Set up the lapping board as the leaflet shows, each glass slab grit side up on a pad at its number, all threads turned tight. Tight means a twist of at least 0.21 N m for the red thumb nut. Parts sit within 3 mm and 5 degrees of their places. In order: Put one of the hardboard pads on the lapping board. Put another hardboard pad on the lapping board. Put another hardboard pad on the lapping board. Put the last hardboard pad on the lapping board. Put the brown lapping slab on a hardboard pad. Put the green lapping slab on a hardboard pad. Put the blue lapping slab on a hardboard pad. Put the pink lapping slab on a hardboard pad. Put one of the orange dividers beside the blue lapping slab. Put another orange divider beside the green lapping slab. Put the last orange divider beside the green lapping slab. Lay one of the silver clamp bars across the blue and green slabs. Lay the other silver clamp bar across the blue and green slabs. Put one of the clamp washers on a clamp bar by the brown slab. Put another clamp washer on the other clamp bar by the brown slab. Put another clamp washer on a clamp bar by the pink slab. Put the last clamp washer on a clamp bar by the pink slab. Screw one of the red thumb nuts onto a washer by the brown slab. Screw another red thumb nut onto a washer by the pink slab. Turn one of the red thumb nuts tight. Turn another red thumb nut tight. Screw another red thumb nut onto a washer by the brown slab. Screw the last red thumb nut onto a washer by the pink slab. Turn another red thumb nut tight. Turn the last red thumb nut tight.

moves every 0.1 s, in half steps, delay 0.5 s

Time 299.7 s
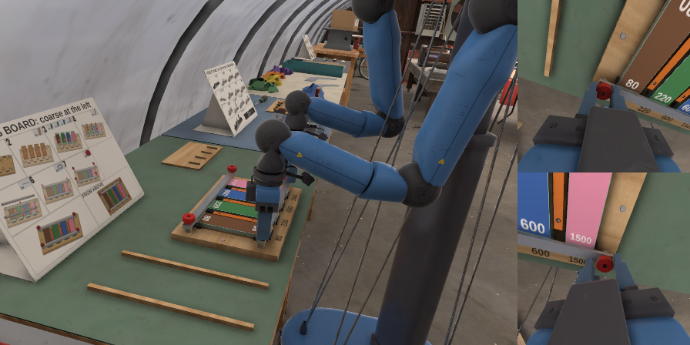C522 R537619531500600500460500592038e613573553 L516619448500600500521500598027e594578441

R501500503502390501500 L499498502500610500500
R499500502502390501500 L499498502500608500500
R500500500500392500500 L499498502500610500500
R500500500498392499500 L499498502500610500500
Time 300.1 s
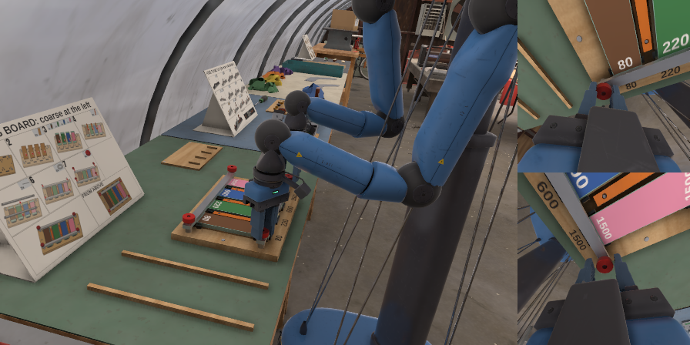C522 R537619531500600500405500532038e613573553 L516619448500600500586500551027e594578441

R500500500500392500500 L499498502500608500500
R500500500500392500500 L501498503500608500500
R502500501500390500500 L501498503500610500500
R499500502500398500492 L501498503500602500511
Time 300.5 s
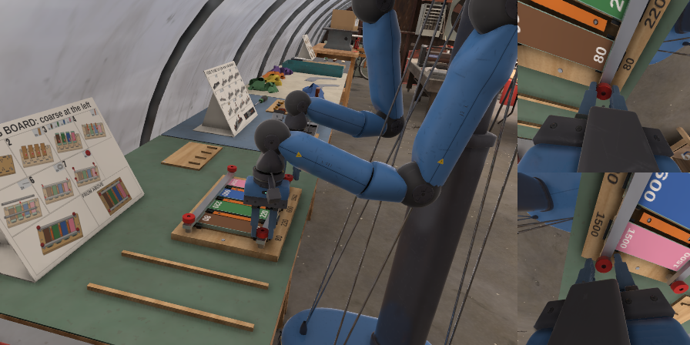C522 R537619531500600500412500452038e613573553 L516619448500600500595500470027e594578442

R500500500500436500500 L502496501500564500500
hold
R502502501 L502496501500504500500
R501500498497500501492 L500500500
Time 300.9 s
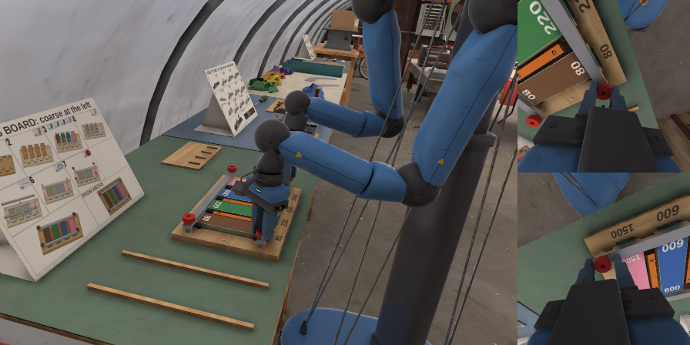C522 R537619531500600500476500403038e613573553 L516619448500600500543500410027e594578442

R501500498
hold
hold
R501500498500502500492
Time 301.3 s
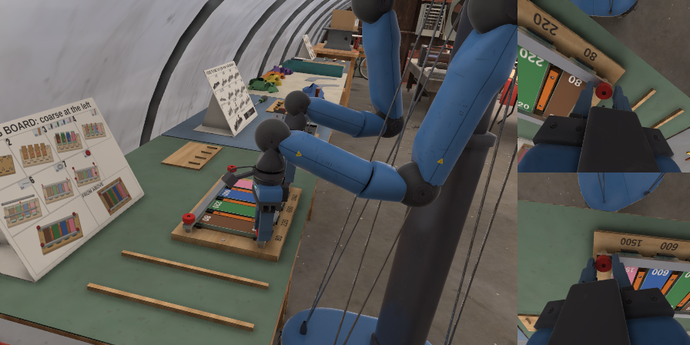C522 R537619531500600500505500400030e613573553 L516619448500600499515499401038e594578442

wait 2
R502500497500546500500 L501500498500454500500
R502500497500592500500 L501500498500408500500
R502500497500608500500 L500500500500392500500
R502500497500610500500 L500500500502390501500
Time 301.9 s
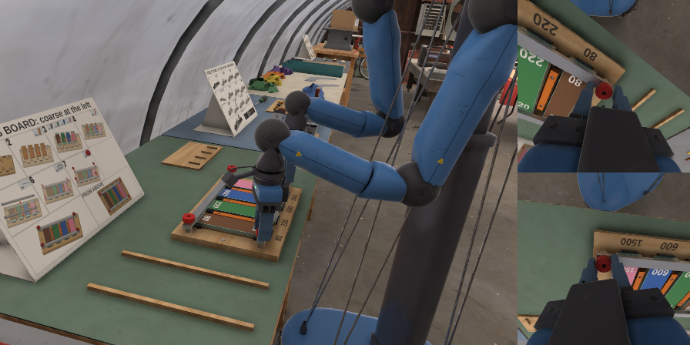C522 R537619531500600500504500400028e613573553 L516619448500600500515500401038e594578442

R502500497498610499500 L501498498502392501500
R500500496498612499500 L501498498500392500500
R500500496500612500500 L501500498500390500500
R500500496500610500500 L500500500500390500500
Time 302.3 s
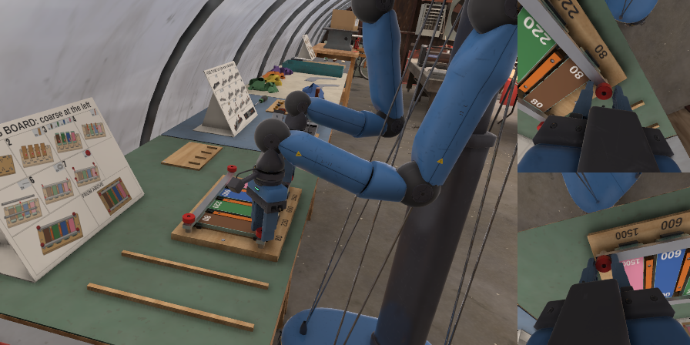C522 R537619531500600500452500412028e613573553 L516619448500600500565499424038e594578442

R500500496498610499500 L500500500500392500500
R500500496497612501500 L498500499500392500500
R500498496499612502500 L501500498500392500500
R500498496500610500500 L501500498500390500500
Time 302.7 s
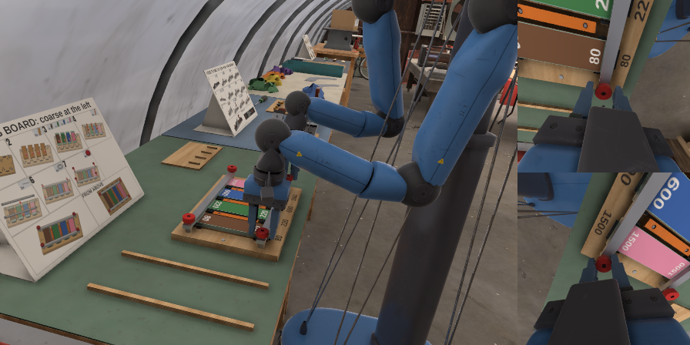C522 R537619531500600501403500476028e613573553 L516619448500600500600500496038e594578442

R500498496498610499500 L501500498500390500500
R499498497497612501500 L501500498500392500500
R499498497499612502500 L501500498500392500500
R499498497500610500500 L500500500502392501500
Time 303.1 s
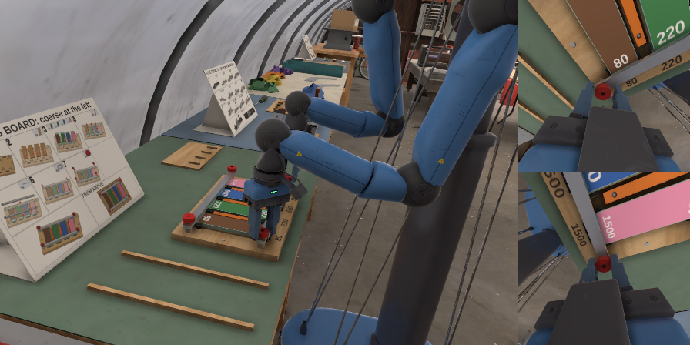C522 R538619531500600501417500555028e613573553 L516619448500600500570500571038e594578442

R499498497500610500500 L500498500502390501500
R499498497500610500500 L500500500500390500500
R499498497500610500500 L498500499500392500500
R499498497500610500500 L498500499500392500500
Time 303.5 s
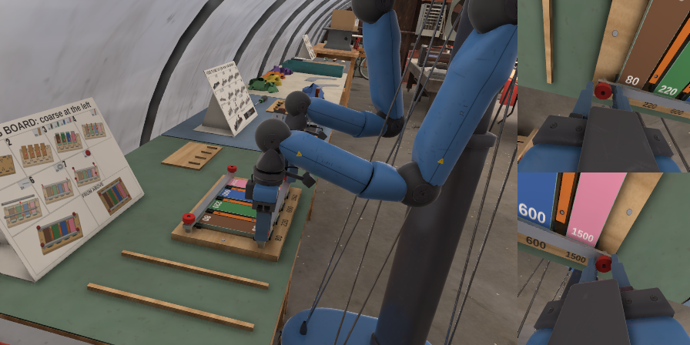C522 R538619531500600500485500599028e613573553 L516619448500600499495501600038e594578442

R499498497500610500500 L501500498500390500500
R499498497500610500500 L501500498500390500500
R499498497500610500500 L501500498500392500500
R499498497500610500500 L500500500500392500500
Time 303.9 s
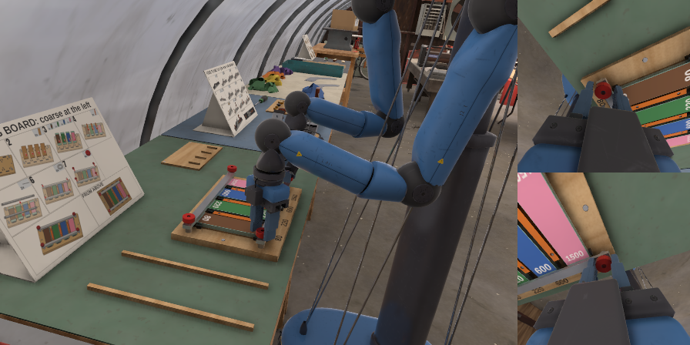C522 R538619531500600500562500578028e613573553 L516619448500600500423500564038e594578442

R499498497500610500500 L500500500500390500500
R499498497500610500500 L500500500499390502500
R499498497500610500500 L501500498499392502500
R499498497500602500510 L501500498500400500492
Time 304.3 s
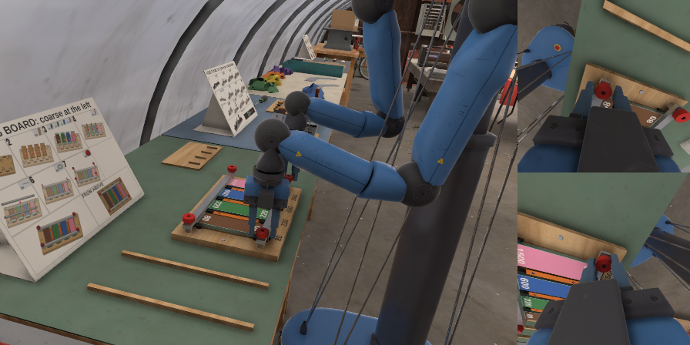C522 R538619531500600500600500507028e613573553 L516619448500600500401500487038e593578442

R501498498500564500500 L500500500502436501500
R501498498500524500500
hold
hold
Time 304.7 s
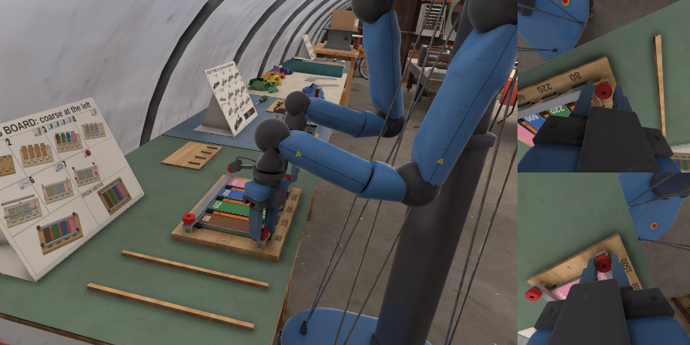C522 R537619531500600500573500431028e613573553 L516619448500600499443500418038e594578442

L500500500500500500492
hold
L500500500500500500492
hold
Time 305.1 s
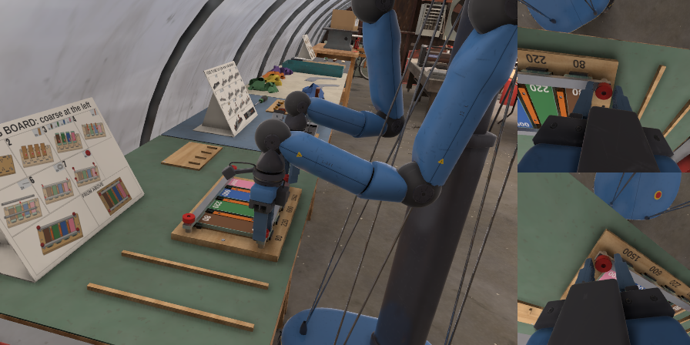C522 R538619531500600500550500413038e613573553 L516619448500600500468500405030e594578441

hold
R500498500500454500500 L500500500498546499500
R500498500500408500500 L500500500498592499500
R500500500500392500500 L500500500500608500500
R500500500500392500500 L500500500500608500500
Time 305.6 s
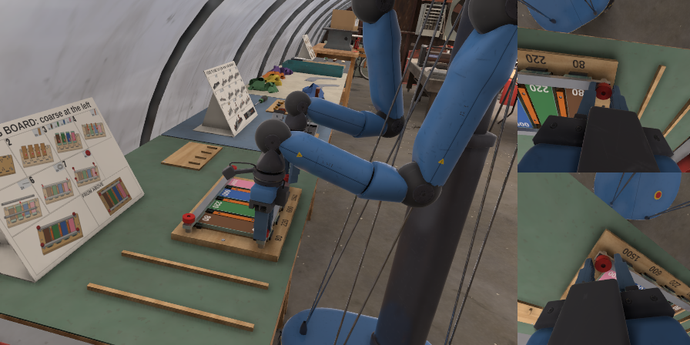C522 R538619531500600500550500413038e613573553 L516619448500600500468500405029e594578441

R500500500500392500500 L500500500500610500500
R500500500500392500500 L500500500500610500500
R500500500500390500500 L500500500500608500500
R500500500500390500500 L500500500500608500500
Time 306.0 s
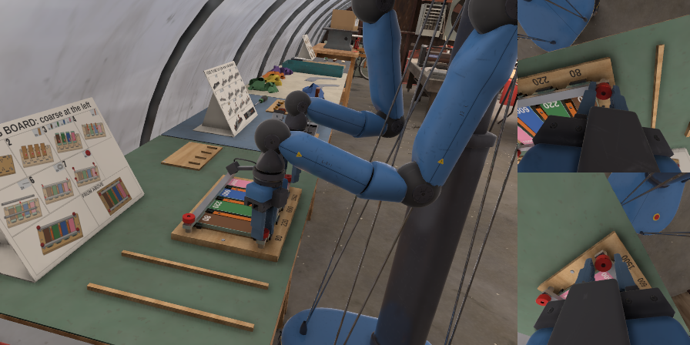C522 R538619531500600500588500452038e613573553 L516619448500600500424500436029e594578442

R500500500500392500500 L500500500500610500500
R500500500500392500500 L500500500500610500500
R500498500500390500500 L500500500500608500500
R500498500500390500500 L500500500500608500500
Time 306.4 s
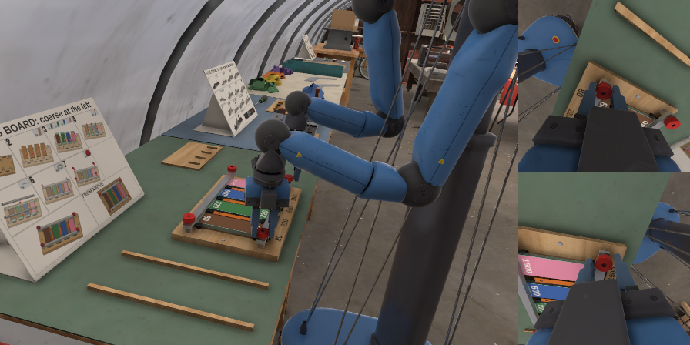C522 R538619531500600500595500532038e613573553 L516619448500600500401500513029e594578442

R500500500500392500500 L500500500500610500500
R500500500500392500500 L500500500500610500500
R500500500500390500500 L500500500500608500500
R500500500500390500500 L499500502500608500500
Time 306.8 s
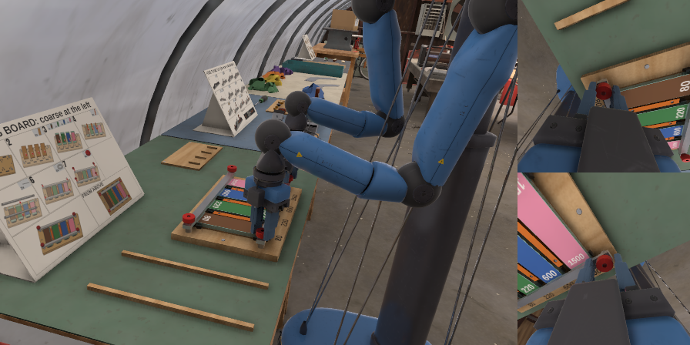C522 R538619531500600500540500592038e613573553 L516619448500600500442500582029e594578442

R500500500500392500500 L499500502500610500500
R500500500502392501500 L499500502500610500500
R500500500502390501500 L500500500500608500500
R500500500500392500500 L500500500500608500500
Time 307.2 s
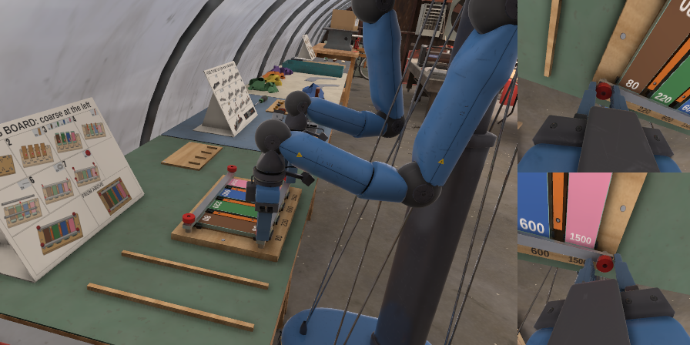C522 R538619531500600500459500591038e613573553 L516619448500600500521500598029e594578441

R500498500500392500500 L499498502500610500500
R500498500500390500500 L499498502500610500500
R500500500500390500500 L499498502500610500500
R499500502500392500500 L499498502500610500500
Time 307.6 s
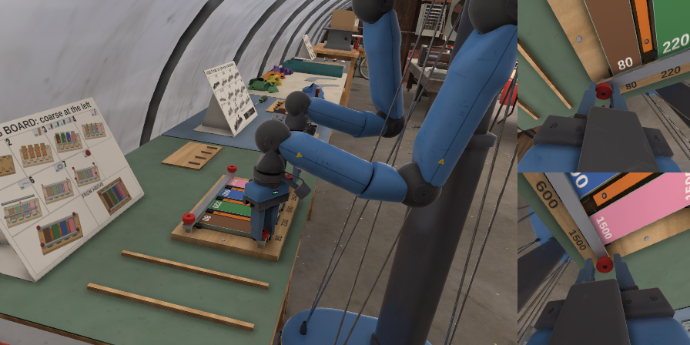C522 R538619531500600500405500532038e613573553 L516620448500600500586500551029e594578442

R499500502500392500500 L499498502500608500500
R500500500500390500500 L500498500500608500500
R502500501500390500500 L500498500500610500500
R502500501500400500492 L500498500500602500510
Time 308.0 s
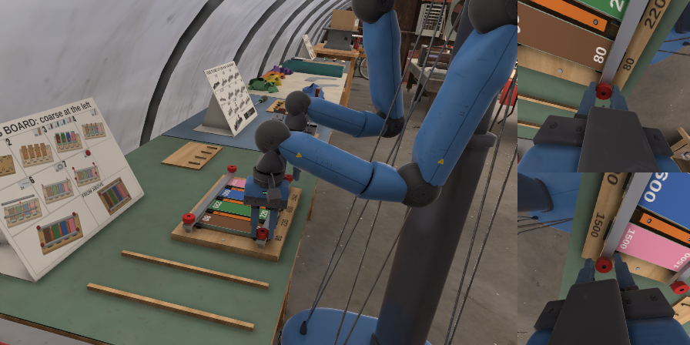C522 R538619531500600500413500452038e613573553 L516620448500600500595500470029e594578442

R500500500500438500500 L500498500500562500509
R500502500500478500500 L500498500500522500500
hold
hold
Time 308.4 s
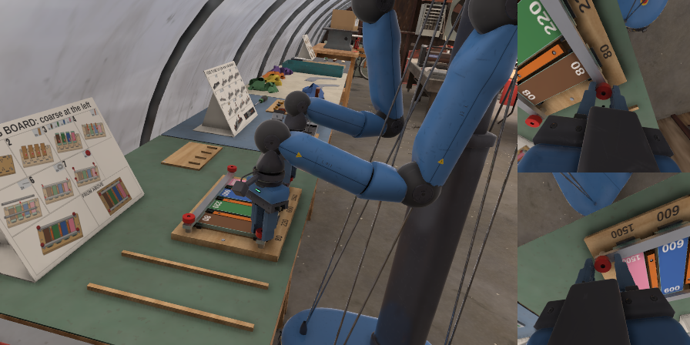C522 R537619531500600500477500403038e613573553 L516620448500600500542500409029e594578442

R501500498500500500492
hold
hold
hold
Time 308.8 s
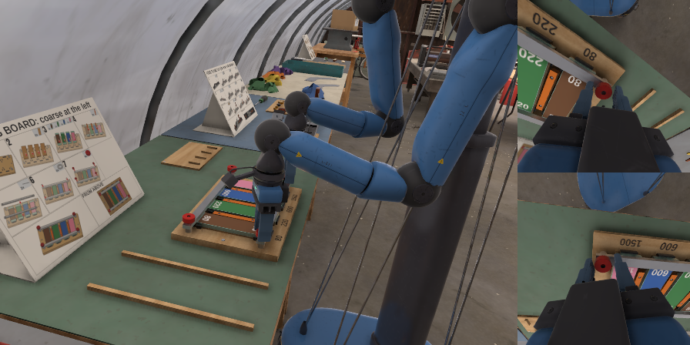C522 R537620531500600500504500400031e613573553 L516619448500600500515500401038e594578442

R499500497500546500492 L500500500500454500500
R499500497499592502500 L500500500500408500500
R499500497499610502500 L500500500500392500500
R499500497500610500500 L500500500500392500500
R500498496498610499500 L500500500500390500500
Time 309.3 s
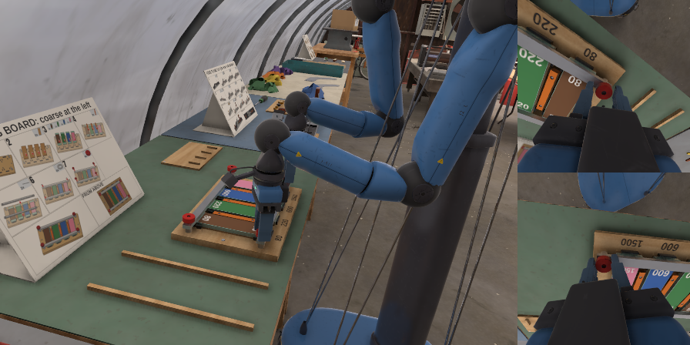C522 R537620531500600501505501400029e613573553 L516619448500600500516500401038e594578442

R500498496498612499500 L501500498500390500500
R500498496500610500500 L501500498500392500500
R500498496499610502500 L501500498500392500500
R500498496499612502500 L501500498500390500500
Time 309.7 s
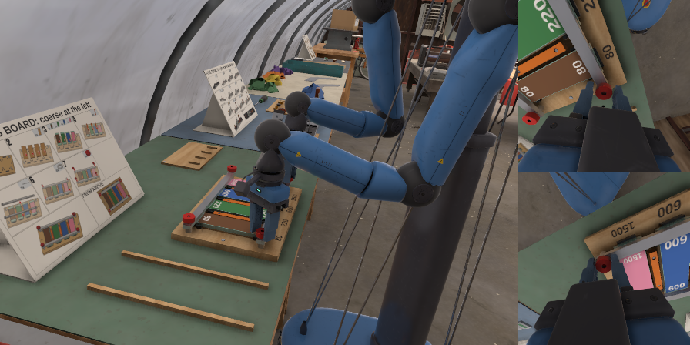C522 R537620531500600501436500423029e613573553 L516619448500600500579500439038e594578442

R499498497499612502500 L501500498500390500500
R499498497499610502500 L500498500500392500500
R499498497499610502500 L500498500500392500500
R499498497499610502500 L500500500500392500500
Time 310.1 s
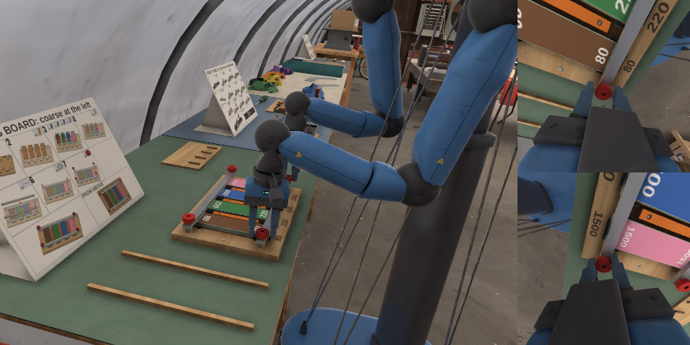C522 R538620531500600501400500496029e613573553 L516620448500600500599500517038e594578442

R499498497499610502500 L501500498500390500500
R499498497500610500500 L501500498500390500500
R499498497500610500500 L500500500500392500500
R499498497500610500500 L500500500500392500500
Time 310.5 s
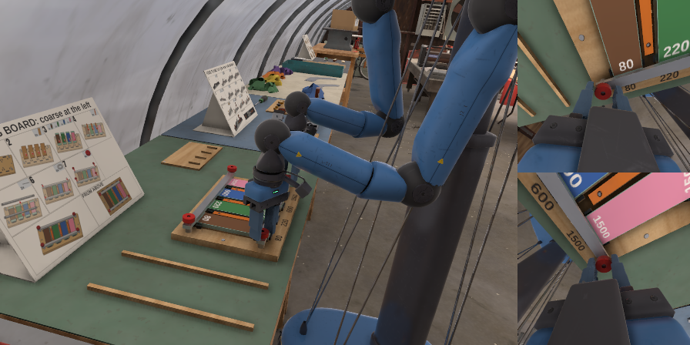C522 R538620531500600500429500571029e613573553 L516619448500600500554500584038e594578442

R499498497500610500500 L500500500500390500500
R499498497500612500500 L501500498500390500500
R499498497500610500500 L501500498499392502500
R499498497500610500500 L500500500499392502500
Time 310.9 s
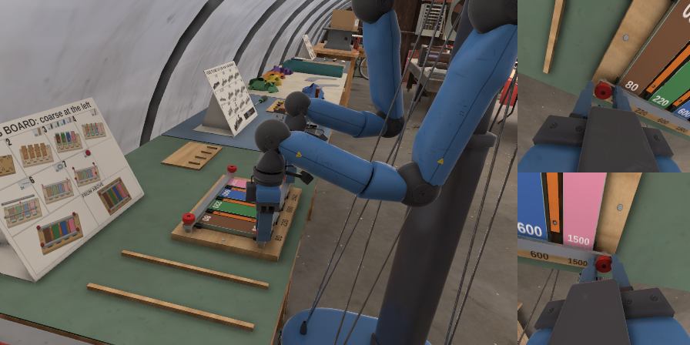C522 R538620531500600500504500600029e613573553 L516619448500600500475500597038e594578442

R499498497500610500500 L500500500502392501500
R499498497500610500500 L498500499502390501500
R499498497500612500500 L499500497500390500500
R499498497500612500500 L500498500500392500500
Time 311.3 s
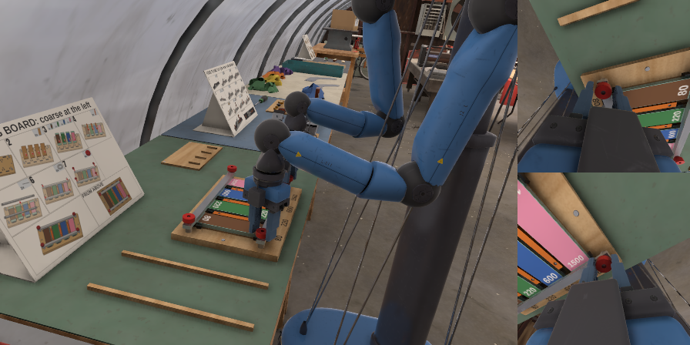C522 R538620531500600500577500564029e613573553 L516619448500600499411500546038e594578442

R499498497500610500500 L500500500500392500500
R499498497500610500500 L501500498500390500500
R499498497500602500510 L501500498500398500492
R499498497500564500500 L500500500500438500500
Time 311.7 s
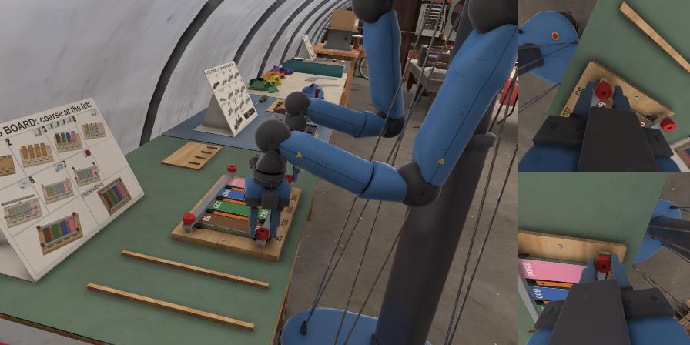C522 R538620531500600500599500487029e613573553 L516620448500600500406500466038e594578442

L500502500500478500500
R499496497500504500500
R501498498 L502502501500500500492
L500500500
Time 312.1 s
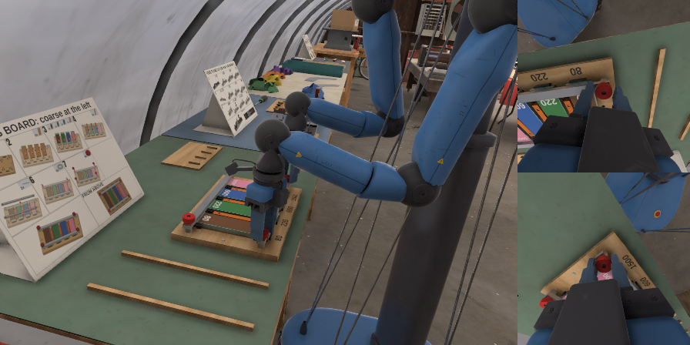C522 R538620531500600500559500419029e613573553 L516619448500600500460500408038e594578442

hold
hold
L500500500500502500492
hold
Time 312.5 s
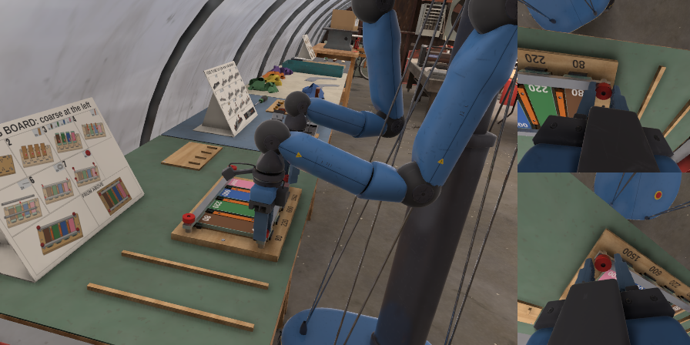C522 R537619531500600500551500414039e613573553 L516620448500600500469500405029e594578442

hold
R500500500500454500500 L500500500500544500500
R500500500500408500500 L500500500500586500500
R500498500500392500500 L500500500500602500500
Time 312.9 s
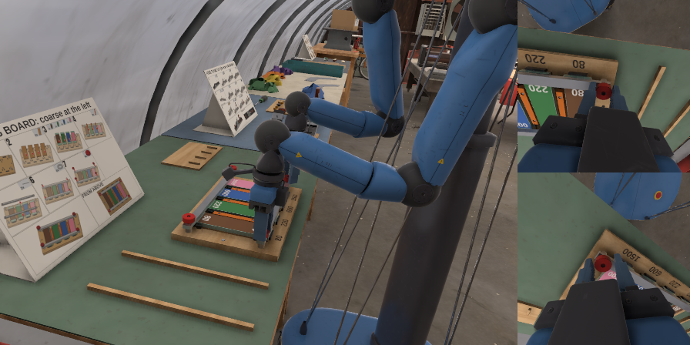C522 R538620531500600500551500414039e613573553 L516620448500600500469500405028e594578442

R500498500500392500500 L500500500500602500500
R500500500500392500500 L500500500500602500500
R500500500500392500500 L500500500500604500500
R500500500500390500500 L500500500500604500500
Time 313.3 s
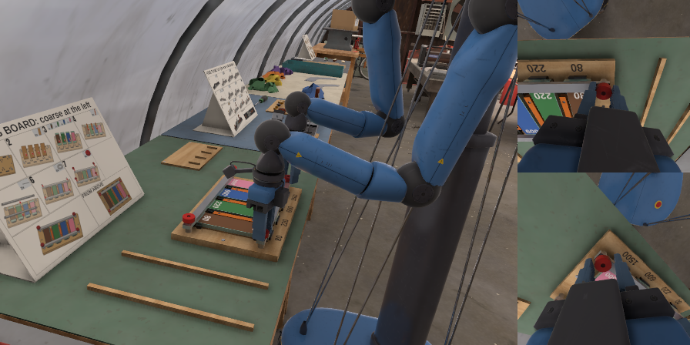C522 R538620531500600500576500436039e613573553 L516620448500600500440500420028e594578442

R500500500500390500500 L500500500500602500500
R500500500500390500500 L500500500500604500500
R500500500500392500500 L500500500500604500500
R500500500500392500500 L500500500500604500500
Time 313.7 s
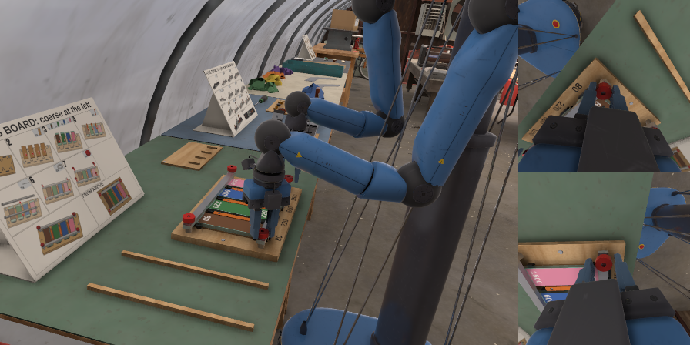C522 R538620531500600500599500512039e613573553 L516620448500600500401500486028e594578442

R500500500500392500500 L500500500500602500500
R500498500500390500500 L500500500500602500500
R500498500500392500500 L500500500500602500500
R500500500500392500500 L500498500500604500500
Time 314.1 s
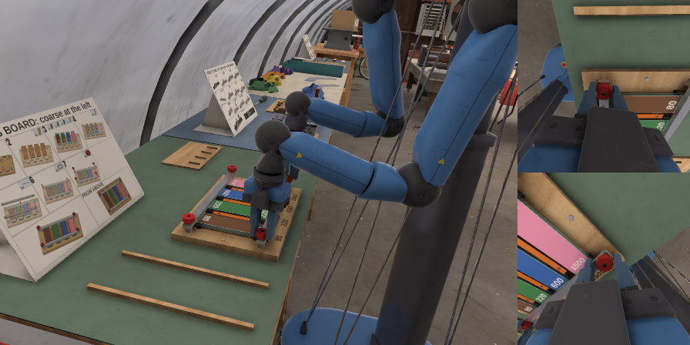C522 R538620531500600500558500582039e613573553 L516620448500600500420500560028e594578442

R500500500500390500500 L499498502500604500500
R500500500500390500500 L499498502500604500500
R500500500502390501500 L499498502500604500500
R499500502502392501500 L499498502500602500500
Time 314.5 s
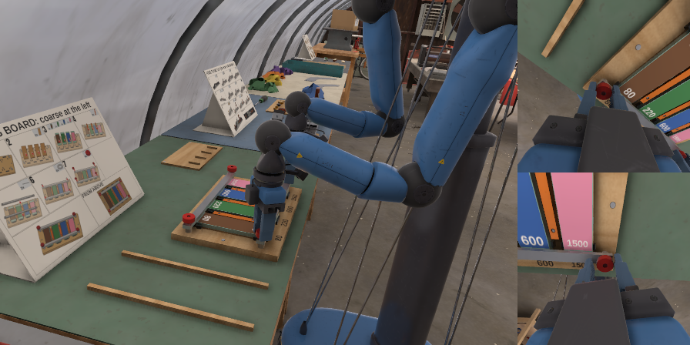C522 R538619531500600500479500598039e613573553 L516620448500600500485500599028e594578441

R501500503500392500500 L499498502500602500500
R502500501500392500500 L499498502500600500500
R500498500500390500500 L499498502500598500500
R500498500500390500500 L499498502500590500500
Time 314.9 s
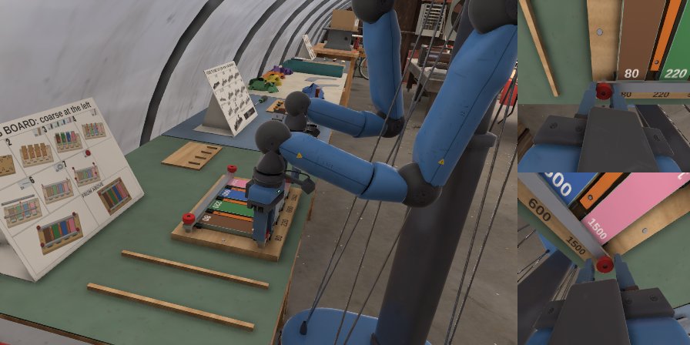C522 R537620531500600500414500550039e613573553 L516620448500600500559500580028e594578441

R500500500500392500500 L500498500500584500500
R500500500500392500500 L500498500500576500500
R500500500500390500500 L500500500500568500500
R500500500500390500500 L500500500499564502500
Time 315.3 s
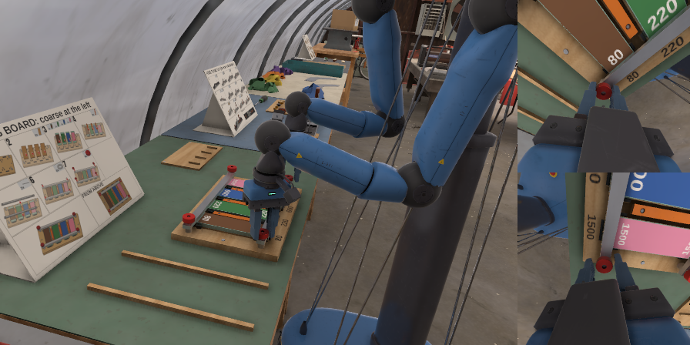C522 R538620531500600500405500470039e613573553 L516620448500600500598500519029e594578441

R500500500500398500500 L498500499499564502500
R500500500500438500500 L500500500500562500500
R500500500500478500492 L500500500500556500514
L500500500500536500500
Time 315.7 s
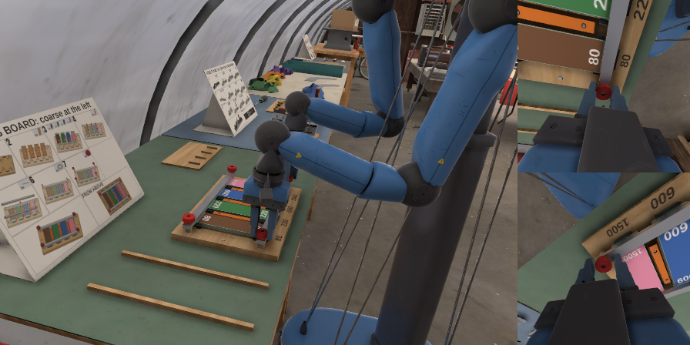C522 R538619531500600500457500410039e613573553 L516620448500600500593500463028e594578442

R500502500
hold
R500500500500500500492
L500500500500502500500
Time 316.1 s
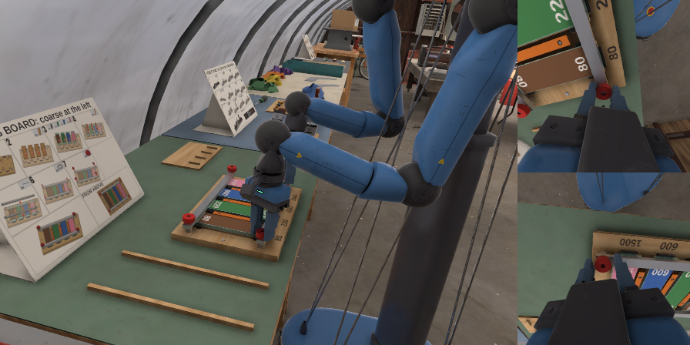C522 R538620531500600500505500400039e613573553 L516620448500600500569500427029e594578442

R501500498500500500492
hold
hold
R501500498500544500500
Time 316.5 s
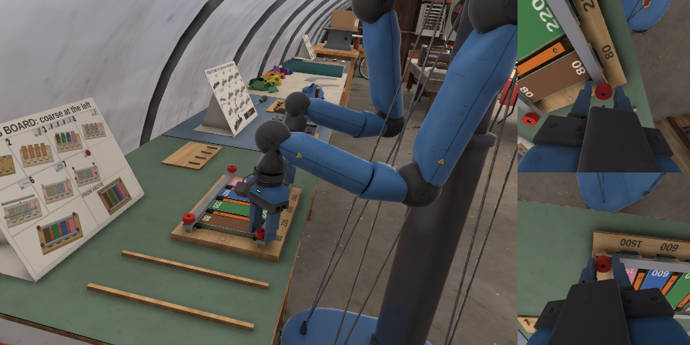C522 R537620531500600500505500400027e613573553 L516620448500600500564500423042e594578442

R501500498500586500500
R499500497500598500500
R500500496500600500500
R500500496499602502500
R500500496499602502500
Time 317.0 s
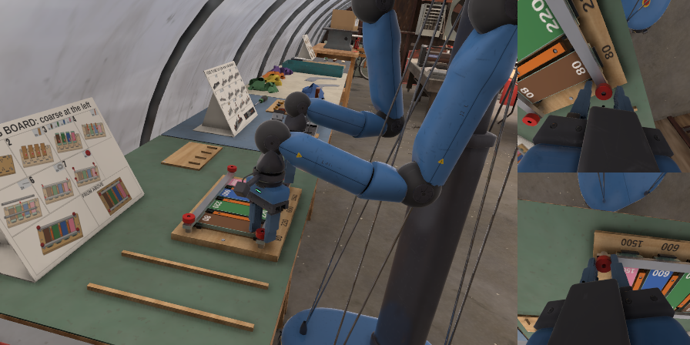C522 R537620531500600500501500400027e613573553 L516620448500600500564500423042e594578442

R500500496500600500500
R500498496500600500500
R500498496499602502500
R500498496500602500500
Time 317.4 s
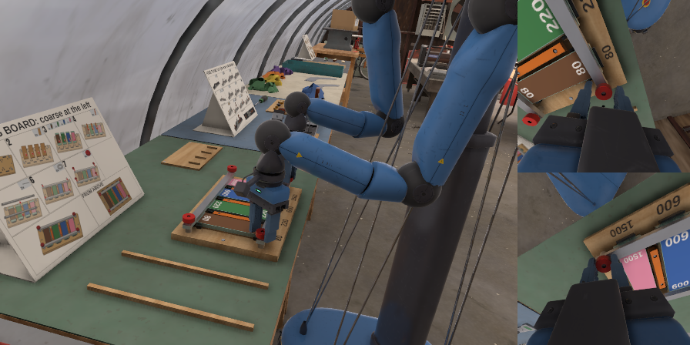C522 R537620531500600500433500426027e613573553 L516620448500600500564500423042e594578442

R500498496500600500500
R500498496499600502500
R500498496499602502500
R499498497499602502500
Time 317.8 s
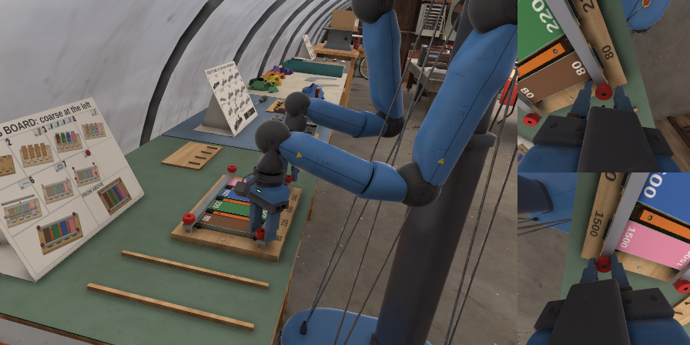C522 R538620531500600500400500492027e613573553 L516620448500600500564500423042e594578442

R499498497500602500500
R499498497500602500500
R499498497500600500500
R499498497500600500500
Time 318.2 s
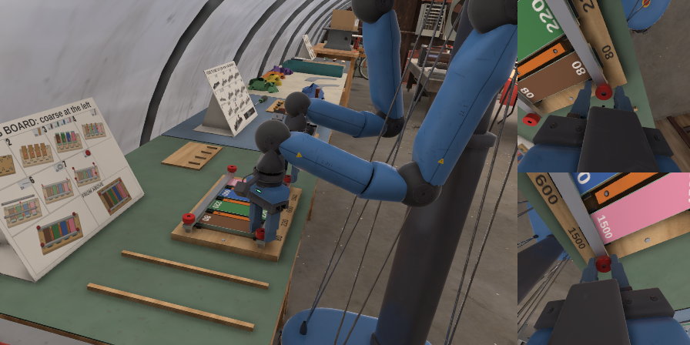C522 R538620531500600500422500563027e613573553 L516620448500600500564500423042e594578442

R499498497500600500500
R499498497500596500500
R499498497500590500500
R499498497500582500500
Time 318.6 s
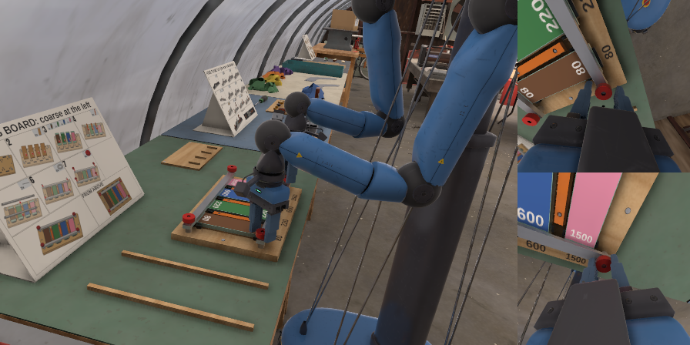C522 R538620531500600500487500599027e613573553 L516620448500600500564500423042e594578441

R499498497502576501500
R499498497502570501500
R499498497500566500500
R499498497500568500500
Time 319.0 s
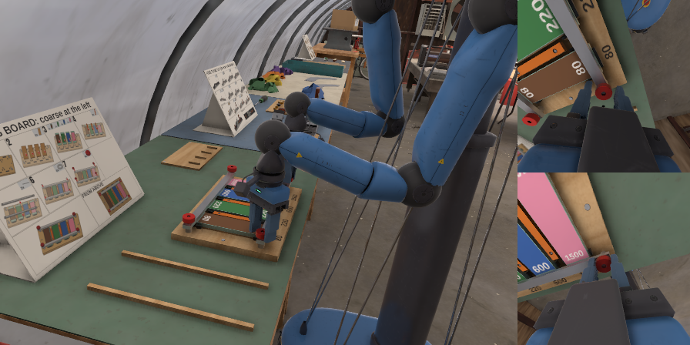C522 R538620531500600500556500583027e613573553 L516620448500600500564500423042e594578442

R498498499499566502500
R498498499499558502514
R500498500500536500500
R500498500500514500500
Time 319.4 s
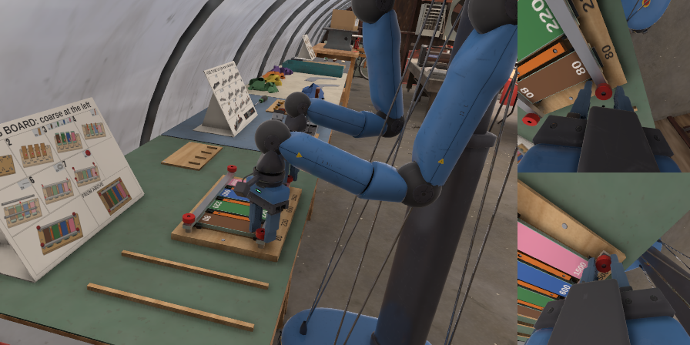C522 R538620531500600501590500543027e613573553 L516620448500600500564500423042e594578442

hold
hold
hold
hold
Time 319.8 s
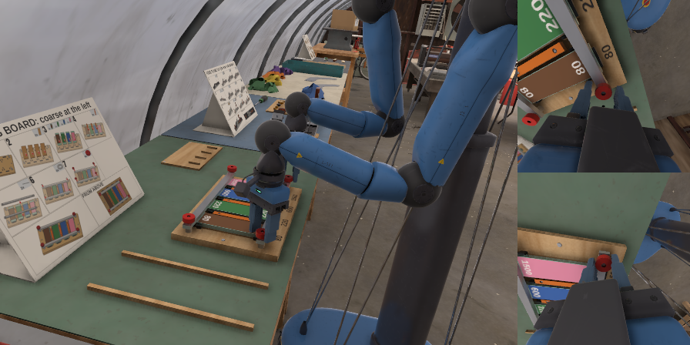C522 R538620531500600500600500503029e613573553 L516620448500600500564500423042e594578441

hold
R500486500499500502500 L497484501501500507500
R496468503497502505500 L497466498501498514500
R489446512499506506500 L502444485501490514500
R477430529501514507518 L509430464501480510518
R452444558500528509500 L517446429502462508500
